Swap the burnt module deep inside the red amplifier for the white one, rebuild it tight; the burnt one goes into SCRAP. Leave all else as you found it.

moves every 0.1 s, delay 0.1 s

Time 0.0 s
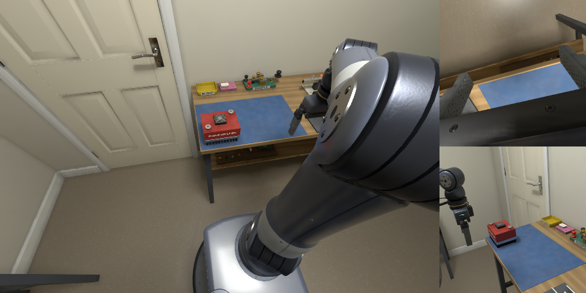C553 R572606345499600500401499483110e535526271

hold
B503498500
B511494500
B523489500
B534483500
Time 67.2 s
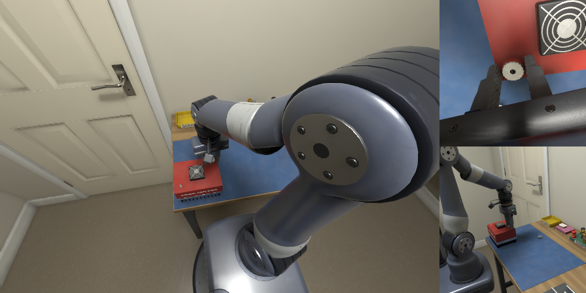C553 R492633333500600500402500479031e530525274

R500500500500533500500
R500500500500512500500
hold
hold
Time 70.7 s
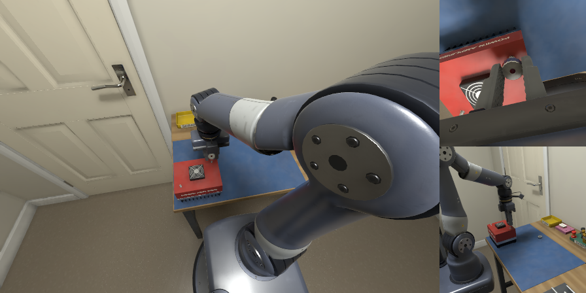C553 R493627334500600500599500511024e531525271

R513503521500556500500
R515507526501554500500
R517510530501555500500
R519513532500555500500
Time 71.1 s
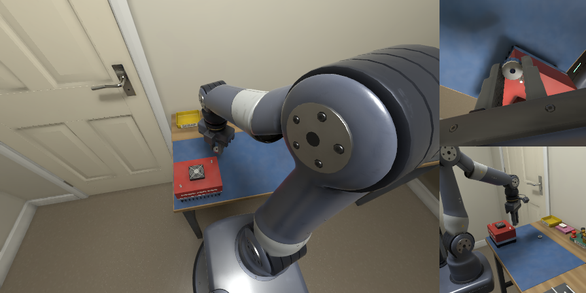C553 R498628343500600500577500436024e529526277

R520516535501555500500
R521518535501555500500
R521519534501555500500
R520519533500555500500
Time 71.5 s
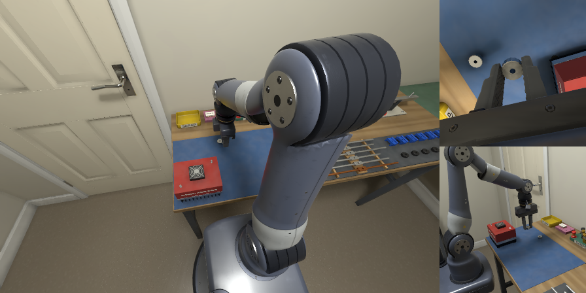C553 R505634355500600500515500401024e527528290

R518519531500555500500
R516519527501554499500
R514518524501554499500
R511517518501549500500
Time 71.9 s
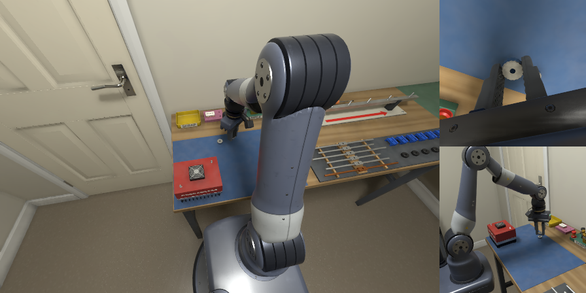C553 R513643370500600499437499422024e527533304

R508516512501541500500
R504517506501524500500
R502519502500509500500
R500515500
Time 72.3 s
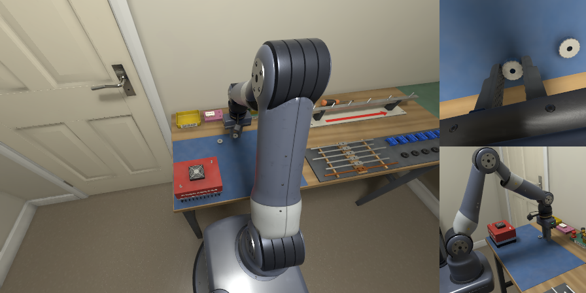C553 R517651377500600500402500478024e527538313

R500510499
hold
R501501499
hold
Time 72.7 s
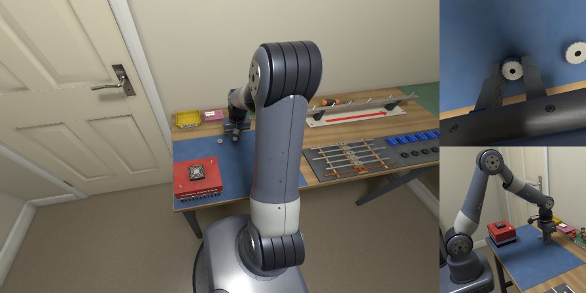C553 R517656377500600500402500481024e527539316

hold
R500499500
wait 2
R501500499
R501500499500500500512
hold
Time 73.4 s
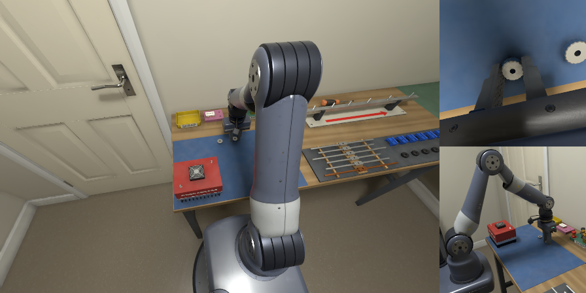C553 R517656377500600500402500481024e527539316

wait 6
R500499499
hold
hold
R501489499
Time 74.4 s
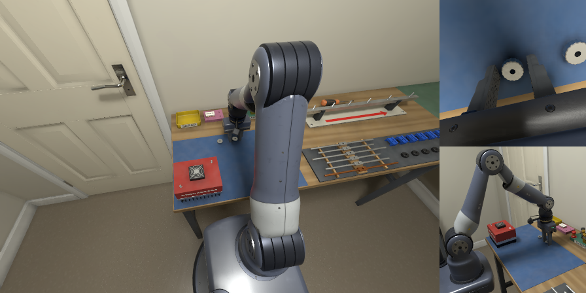C553 R517656377500600500402500481036e527539316

R500479497500500500530
R495474491
R489474483
R483474473
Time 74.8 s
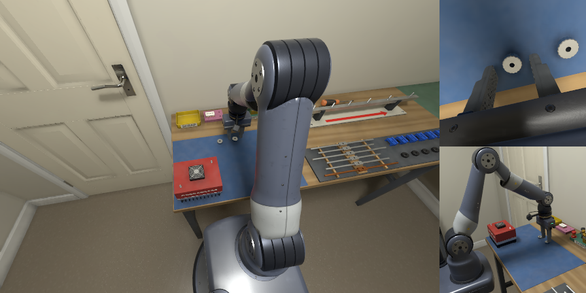C553 R516649375500600500402500481047e527536310

R478475466
R476477463
R475479462
R475480461500500501500
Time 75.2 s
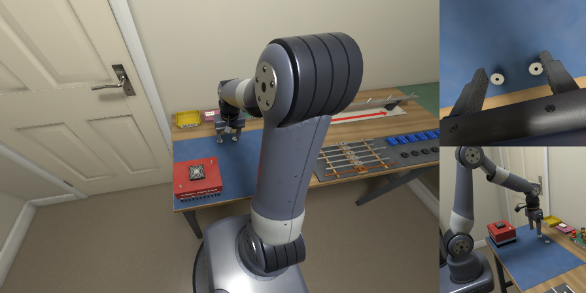C553 R507638362501600500402500481066e526530295

R474481460
R473483459
R473485460
R473487460
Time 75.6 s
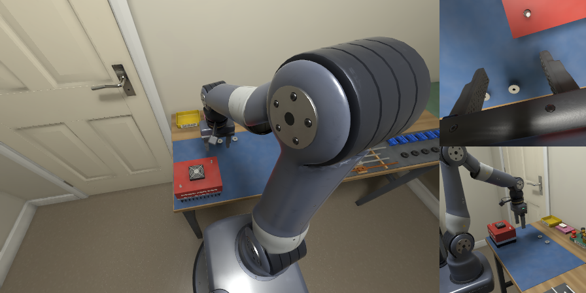C553 R496630345500600500402500481066e528526280

R474489460
R475492462
R478497467
R484503477
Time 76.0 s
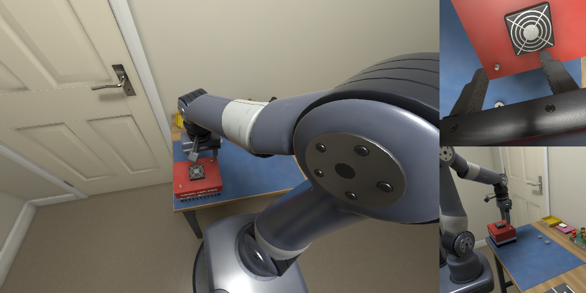C553 R485625328500600500402500481066e532525270

R492507488
R497505495
hold
hold
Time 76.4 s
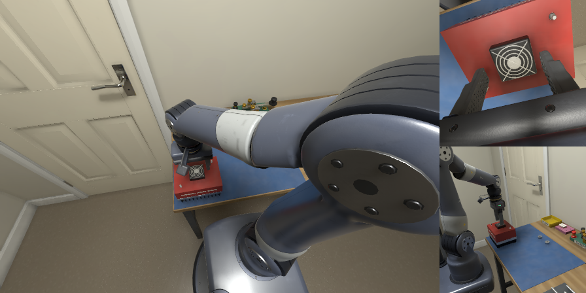C553 R480627321500600500402500481066e532525269

hold
hold
R500500501
hold
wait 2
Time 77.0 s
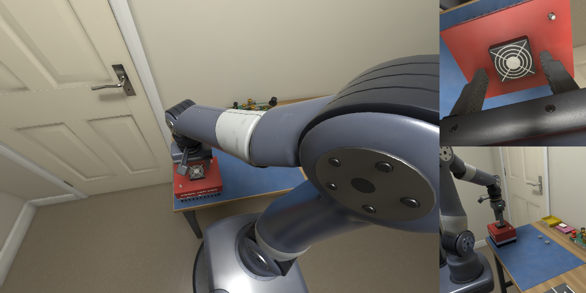C553 R480627321500600500402500481066e532525269

R500506501
R500513501
R500514500
R501511499
